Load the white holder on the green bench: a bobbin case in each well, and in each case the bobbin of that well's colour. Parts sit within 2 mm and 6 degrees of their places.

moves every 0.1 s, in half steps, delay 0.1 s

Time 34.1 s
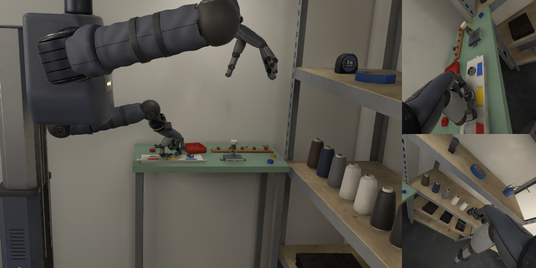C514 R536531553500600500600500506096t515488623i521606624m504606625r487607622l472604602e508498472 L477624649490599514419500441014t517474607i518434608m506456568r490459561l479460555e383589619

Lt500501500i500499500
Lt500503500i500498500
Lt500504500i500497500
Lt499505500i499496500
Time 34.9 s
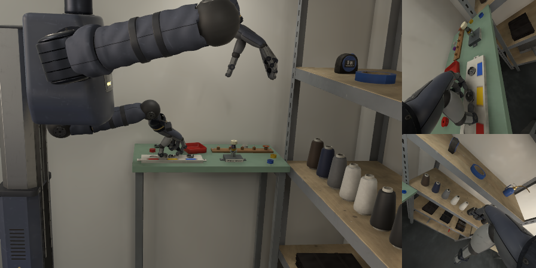C514 R536531553500600500600500506096t515488623i521606624m504606625r487607622l472604602e508498472 L477624649490599514419500441023t516479607i517427608m506457572r490460563l478460557e383589618

Lr500500502
Ll500500501
Lm500500501r500500502
L500498500
L500488500
L501476504
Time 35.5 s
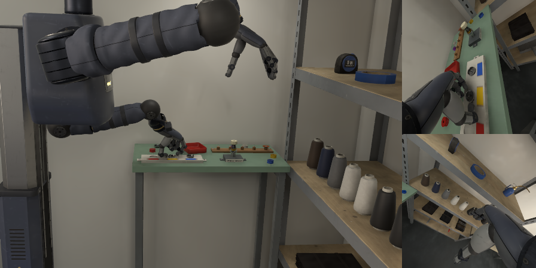C514 R536531553500600500600500506096t515488623i521606624m504606625r487607622l472604602e508498472 L477623649490599514419500441022t516479607i517427608m506457574r490460566l478460559e383589619

L504466520500496500500
L500462537500492500500
L479470555500490500500
L457480569500488500500
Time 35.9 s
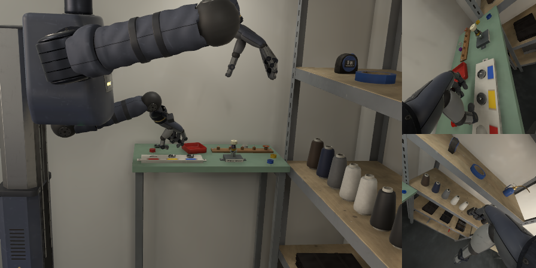C514 R536531553500600500600500506096t515488623i521606624m504606625r487607622l472604602e508498472 L475616656489599513422500437022t516479607i517427608m506457574r490460566l478460559e384588623

L449488578501488502500
L451494584501486502500
L457500588500486500500
L461506586500486500500e483480520
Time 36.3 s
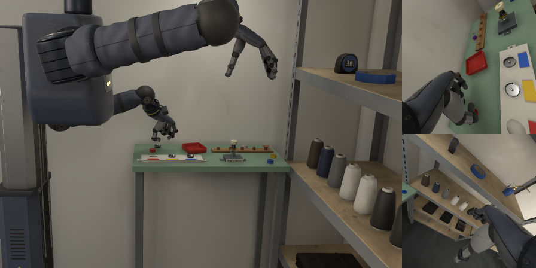C514 R536531553500600500600500506096t515488623i521606624m504606625r487607622l472604602e508498472 L465614674488599512429500429022t516479607i517427608m506457574r490460566l478460559e379584626

L466508574502486499500
L472510559502486499500l501501501
L480514538501490502500
L490514522501492502500
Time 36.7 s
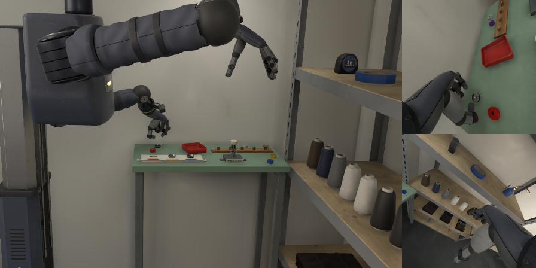C514 R536531554500600500600500506096t515488623i521606624m504606625r487607622l472604602e508498472 L458616687487599511436500423022t516479607i517427608m506457574r490460566l479461560e378582629

L498510510
hold
hold
hold
L500518497
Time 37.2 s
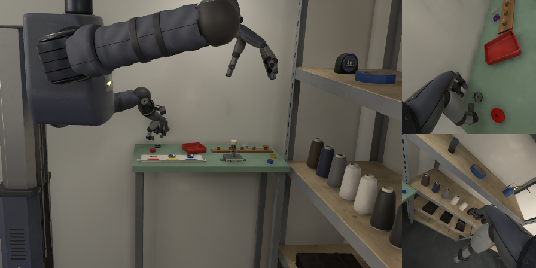C514 R536531554500600500600500506096t515488623i521606624m504606625r487607622l472604602e508498472 L458618688486598511438500422022t516479607i517427608m506457574r490460566l479461560e378582629

L503536497
L503540497
L503534497
L502524499
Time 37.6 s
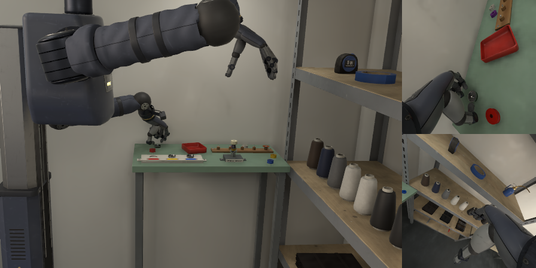C514 R536531554500600500600500506096t515488623i521606624m504606625r487607622l472604602e508498472 L459625688486598511438500422022t516479607i517427608m506457574r490460566l479461560e379584626

L500512500
L498506501
hold
hold
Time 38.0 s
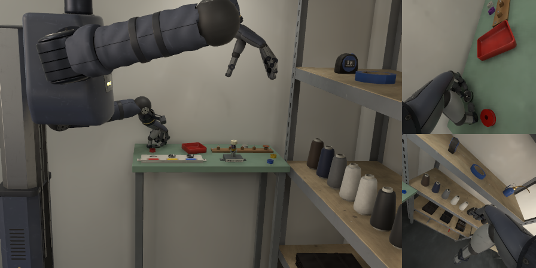C514 R536531553500600500600500506096t515488623i521606624m504606625r487607622l472604602e508498472 L459627688487598511437500422022t516479607i517427607m506457574r490460566l479461560e380584625

Lt500496500i500504500
L499502498t501495500
Li501505501
Li501504501
Lt500498500i500504501
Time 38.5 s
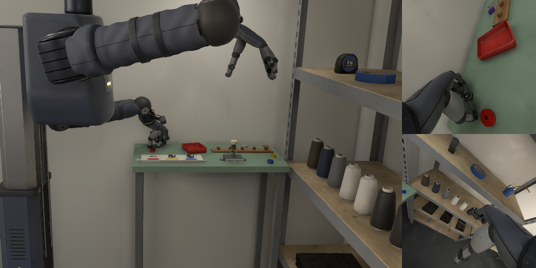C514 R536531553500600500600500506096t515488623i521606624m504606625r487607622l472604602e508498472 L459627688486598511438500422015t517474607i517432608m506457574r490460566l479461560e379584625

Li500505500
Lt500501499i500501499m500500499r500500499l500500499
Lt500500499i500501499m500500497r500500497l500500498
Lt500497499i500503500l500500497
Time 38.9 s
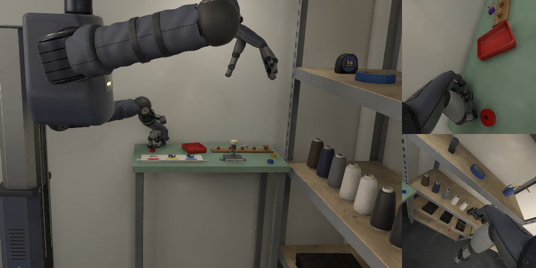C514 R536531553500600500600500506096t515488623i521606624m504606625r487607622l472604602e508498472 L459627688486598511438500422015t517475606i517434607m506457573r491460565l479461559e379584625

Li500503500m500500497r500500497
Lm500500497l500499498
Lr499499498
Ll500499498
L498500501t500499499m500500499r500499498
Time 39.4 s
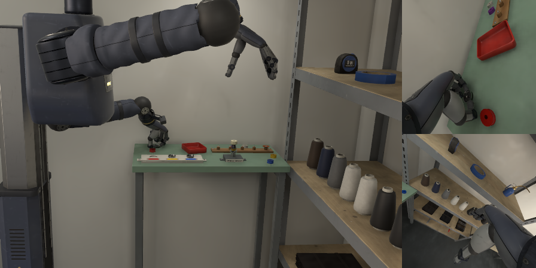C514 R536531553500600500600500506096t515488623i521606624m504606625r487607622l472604602e508498472 L459627688486598511438500422013t517473607i517434607m506457569r490459561l478460555e379584625

L498490501
L499478498500498500500
L501460489500494500500
L502448475500490500500
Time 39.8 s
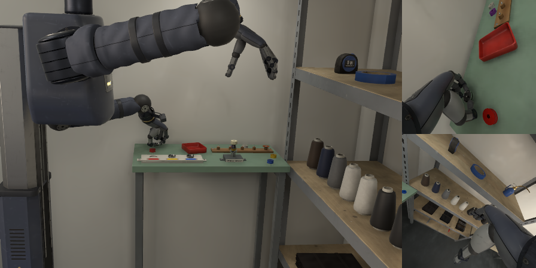C514 R536531554500600500600500506096t515488623i521606624m504606625r487607622l472604602e508498472 L459622687486598511439500421013t517473606i517434608m506457568r490459560l478460555e379584626

L500450448500484500500
L500462423500480500500e508518464
L501476409500478500500e509520458
L503490405500476500500e502510472
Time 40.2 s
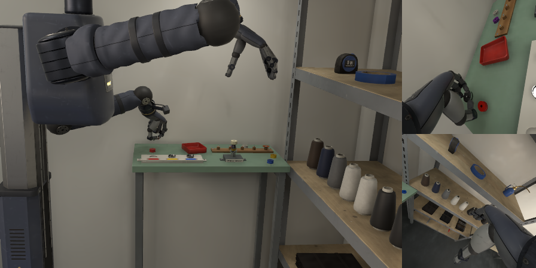C514 R536531553500600500600500506096t515488623i521606624m504606625r487607622l472604602e508498472 L459614672485598509451500413013t517473606i517434608m506457568r490459560l478460555e381588619

L508500406498476501500e503504492
L513506407498478501500e513508494
L509510421498478501500e518514487
L500514436498478501500e510510494
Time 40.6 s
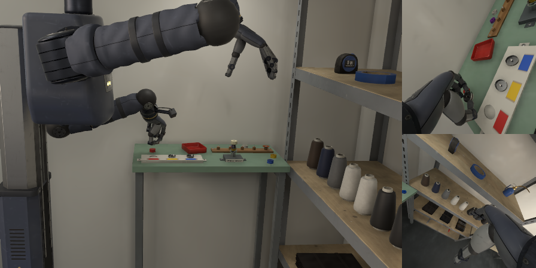C514 R536531554500600500600500506096t515488623i521606624m504606625r487607622l472604602e508498472 L460615651483598506469500405013t517473606i517434608m506457568r490459560l478460555e383589616

L492514457500482500500e503504495
L488512476500486500500e497502487
L491508489
hold
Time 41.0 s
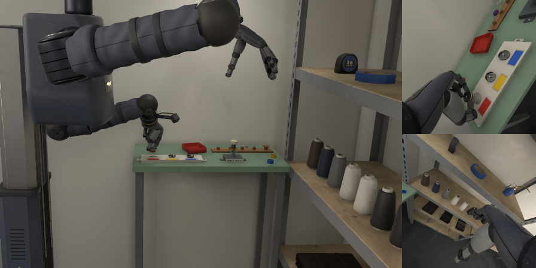C514 R536531553500600500600500506096t515488623i521606624m504606625r487607622l472604602e508498472 L459617646483598505477501403013t517473606i517434608m506457568r490459560l478460555e383590614

hold
hold
L504512499e500498513
L506524498e499496514
L503526497e498496513
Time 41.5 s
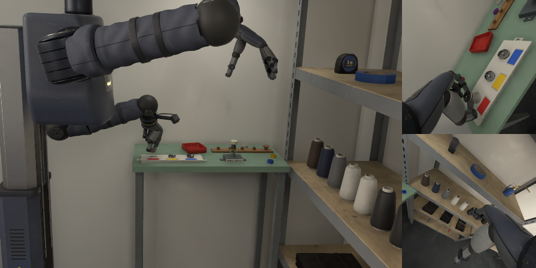C514 R536531553500600500600500506096t515488623i521606624m504606625r487607622l472604602e508498472 L459619646483598504476500403013t517473606i517434608m506457568r490459560l478460555e382589615

L502520499e495494512
L502514499e497496508
L500510500e497498503
Le498498501
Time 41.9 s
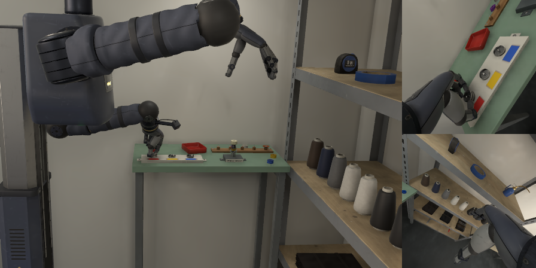C514 R536531554500600500600500506096t515488623i521606624m504606625r487607622l472604602e508498472 L460623646483598504476500403013t517473606i517434608m506457568r490459560l478460555e382589617

hold
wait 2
L499500498
hold
Li500501500
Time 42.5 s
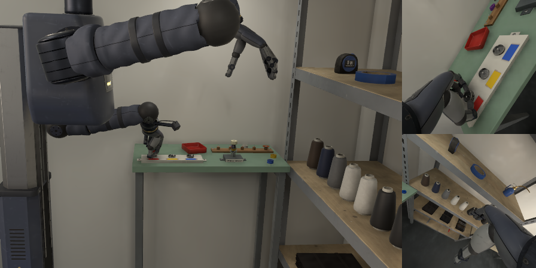C514 R536531553500600500600500506096t515488623i521606624m504606625r487607622l472604602e508498472 L460624646483598504476500403013t517473606i517434608m506457568r490459560l478460555e381588617

Lt500501500i500499500
Lt500503500i500498500
Lt500504501i500497500
Lt499505500i499496500
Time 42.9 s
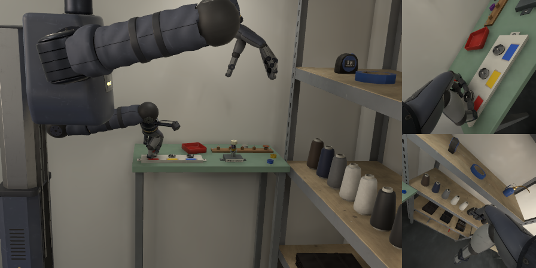C514 R536531553500600500600500506096t515488623i521606624m504606625r487607622l472604602e508498472 L460624646483598504476500403017t517476606i517432608m506457568r490459560l478460555e381588617

Li499495500m500500503r500500502l500500502
Lm500500504r500501503
Lm500500504
Lm500500503r500501503l500500502
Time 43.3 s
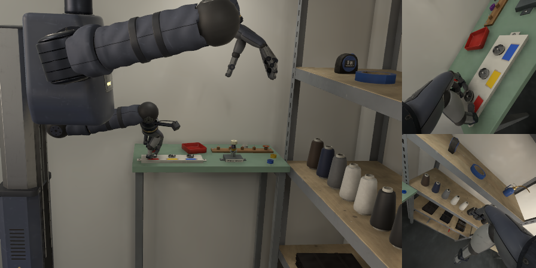C514 R536531553500600500600500506096t515488623i521606624m504606625r487607622l472604602e508498472 L460624646483598504476500403023t516480606i516427608m506457572r490460563l478460557e381588617

hold
Ll500500502
Lr500500501l501501502
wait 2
Lt501495500i501506499
hold
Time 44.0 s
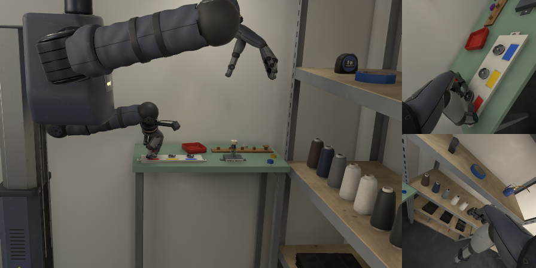C514 R536531553500600500600500506096t515488623i521606624m504606625r487607622l472604602e508498472 L460624646483598504476500403021t516479606i517428608m506457574r491460566l479461560e381588617

Li501505500
Lt500498500i500505500
Li500505500
Lt500498500i500501500
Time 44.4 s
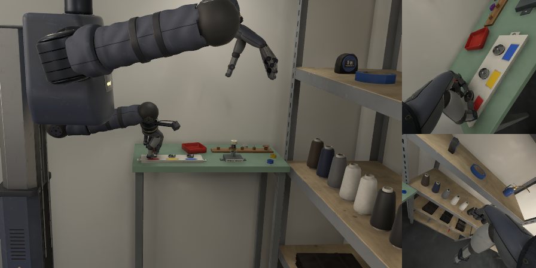C514 R536531554500600500600500506096t515488623i521606624m504606625r487607622l472604602e508498472 L460624646483598505476500403014t517474606i517435608m506457574r491460566l479461560e381588617

Lt500501500i500501500
Lt500500499i500502499m500500499r499499499l500500499
Lt500499499i500503499m500500498r499499498l500500498
Lm500500497
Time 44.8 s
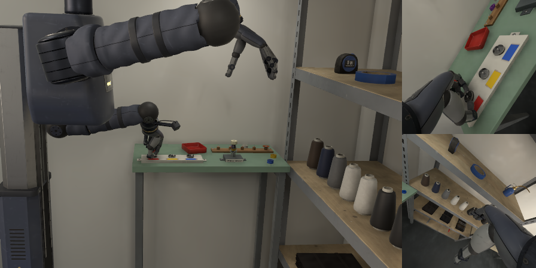C514 R536531553500600500600500506096t515488623i521606624m504606625r487607622l472604602e508498472 L460624646483598504476500403014t517475606i517435608m506457572r490460564l479461558e381588617

Lt500499500r500500498l500499498
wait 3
L500500503
hold
hold
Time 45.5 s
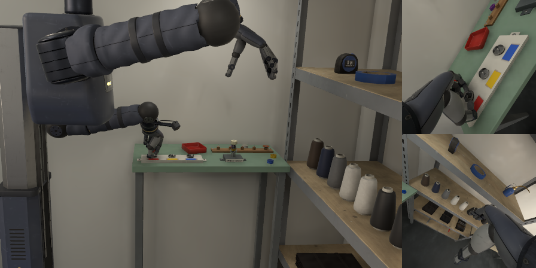C514 R536531553500600500600500506096t515488623i521606624m504606625r487607622l472604602e508498472 L460623646483598504476500403014t517474606i517435608m506457571r490460563l478460557e381588617

hold
L503500503
hold
hold
L500500503
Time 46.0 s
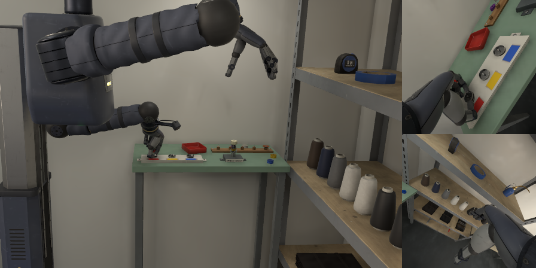C514 R536531553500600500600500506096t515488623i521606624m504606625r487607622l472604602e508498472 L460624646483598504476500403014t517474607i517435608m506457571r490460563l478460557e382589617

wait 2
L500500500
Li500501500
Lt500501500i500499500
Lt500503500i500498500
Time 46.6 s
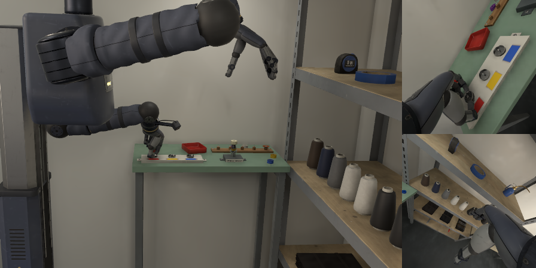C514 R536531553500600500600500506096t515488623i521606624m504606625r487607622l472604602e508498472 L460623646483598505476500403014t517475607i517435608m506457571r490460563l478460557e382589618

Lt500504501i500496500
Lt499505500i499494500
Lt499502500i499494500m500500502r500500502l500500501
Lm500500503
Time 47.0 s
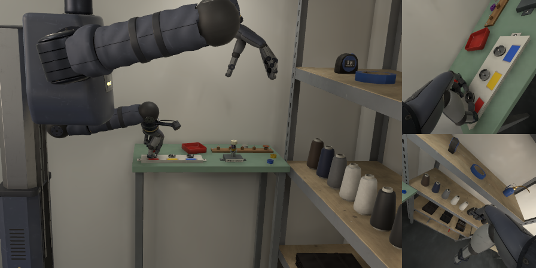C514 R536531554500600500600500506096t515488623i521606624m504606625r487607622l472604602e508498472 L460623647483598504476500403022t517480607i517430608m506457571r490460563l478460557e382589618

Lr500500502l500500502
Lr500500502
Lm500500501
Ll501501501
hold
Lt500499499i500501499
L503490503i500501500
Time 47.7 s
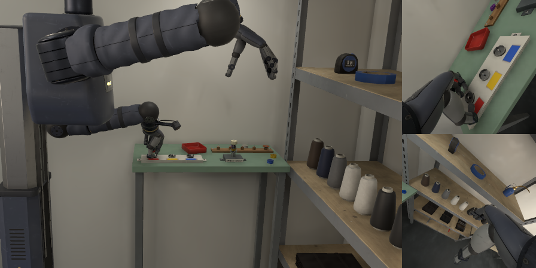C514 R536531553500600500600500506096t515488623i521606624m504606625r487607622l472604602e508498472 L460623646483598504476500403023t516480607i516427608m506457574r490460566l479461560e382589618

L507480505i500501500
L515470514t500499500
L519464526
L511466549
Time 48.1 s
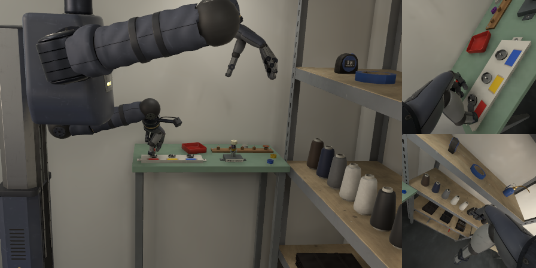C514 R536531553500600500600500506096t515488623i521606624m504606625r487607622l472604602e508498472 L462619649483598504476500403021t516478606i517428608m506457574r490460566l479461560e386590620

L495474568
L476486573e479478528
L464496571e464472520
L464504560e467476510
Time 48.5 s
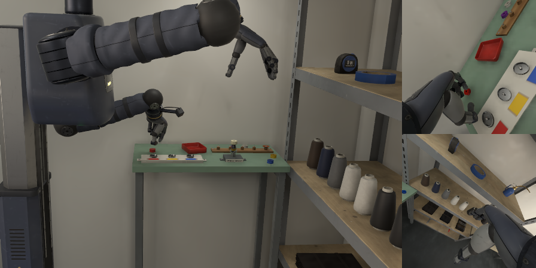C514 R536531554500600500600500506096t515488623i521606624m504606625r487607622l472604602e508498472 L460614663483598504476500403021t516478606i517428608m506457574r490460566l479461560e383586626

L475512548e476484505
L488516532
L494516518
L498510507
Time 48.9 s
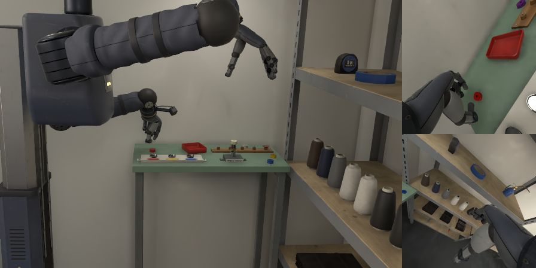C514 R536531553500600500600500506096t515488623i521606624m504606625r487607622l472604602e508498472 L455617672483598504476500403021t516478606i517428608m506457574r490460566l479461560e380584627

hold
hold
hold
L502518499
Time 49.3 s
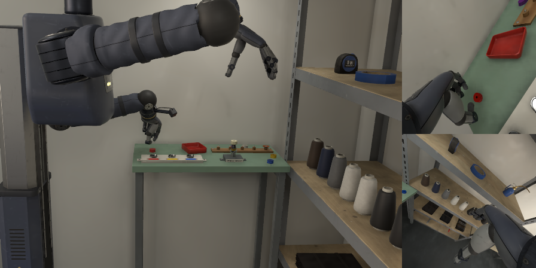C514 R536531553500600500600500506096t515488623i521606624m504606625r487607622l472604602e508498472 L455618672483598504476500403021t516478606i517428608m506457574r490460566l479461560e380584627

L502534499
L502538499
L500532497
L499522498
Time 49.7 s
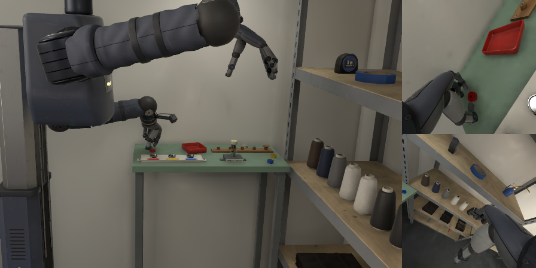C514 R536531554500600500600500506096t515488623i521606624m504606625r487607622l472604602e508498472 L455626672483598504477500403021t516478606i517428608m506457574r490460566l479461560e380585624

L500512500
L500506500
hold
hold
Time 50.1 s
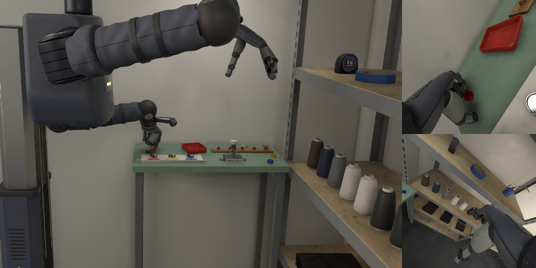C514 R536531554500600500600500506096t515488623i521606624m504606625r487607622l472604602e508498472 L455627672483598504476500403021t516478606i517428608m506457574r490460566l479461560e380585623

Lt501496500i501504500
Li501505500
Lt501496500i501505500
Li500505500
Lt500498500i500505500
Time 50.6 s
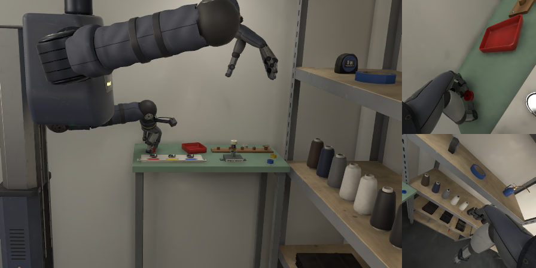C514 R536531553500600500600500506096t515488623i521606624m504606625r487607622l472604602e508498472 L455627672483598504476500403014t517474606i518434608m506457574r490460566l479461560e380585623

Lt500498500i500505500
Lt500501500i500501500
Lt500499499i500502499m500500499r500500498l500500499
Lm500500497r500500497l500500497
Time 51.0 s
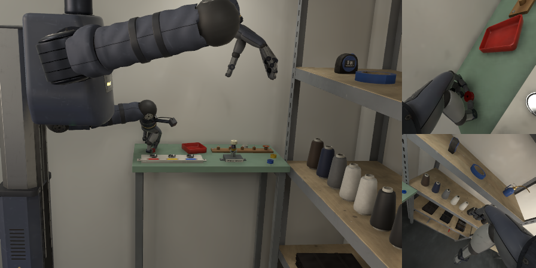C514 R536531553500600500600500506096t515488623i521606624m504606625r487607622l472604602e508498472 L455627672483598504476500403012t517474606i518437608m506457574r490460566l479461560e380585623

Lt500497499i500503499
Lm500500497r500500497l500500497
Lm500500497r500499498l500499498
Lr500499498
L500498500
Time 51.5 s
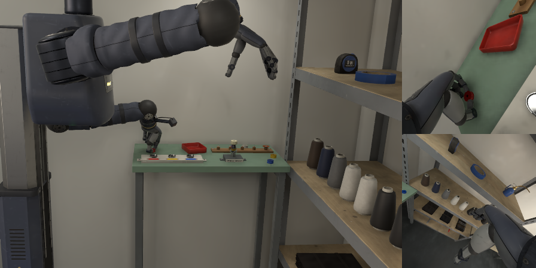C514 R536531553500600500600500506096t515488623i521606624m504606625r487607622l472604602e508498472 L455627672483598504476500403011t517472606i518437608m506457569r490459562l478460556e380585623

L500490500
L500478500
L500460494e500494513
L503448485e503494516
